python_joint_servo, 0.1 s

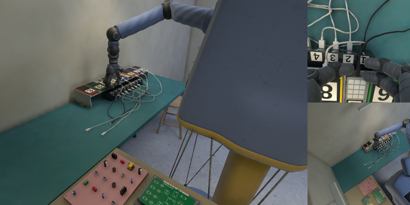R joints 99 34 -116 101 -65 2 66, 784 -175 103, 5 4 -100, 1 100 4, 17, tips 0 -21 159, 15 19 160, -15 19 159. Torso joints 752. Base. Camera -7 686 629, 40 -77 -49, -87 -49 5
arm.servo_j([1.733, 0.602, -2.023, 1.761, -1.134, 0.028, 1.159])
arm.gripper.move(0.017)
arm.move_thumb(0.000, -0.021, 0.159)
arm.move_index(0.015, 0.019, 0.160)
arm.move_middle(-0.015, 0.019, 0.159)
torso.move(0.752)
base.move(0.000, 0.000, 0.000)

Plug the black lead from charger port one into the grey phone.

arm.servo_j([1.755, 0.601, -2.018, 1.790, -1.145, 0.041, 1.157])
arm.gripper.move(0.020)
arm.move_thumb(0.000, -0.022, 0.159)
arm.move_index(0.015, 0.021, 0.160)
arm.move_middle(-0.015, 0.021, 0.160)
torso.move(0.750)
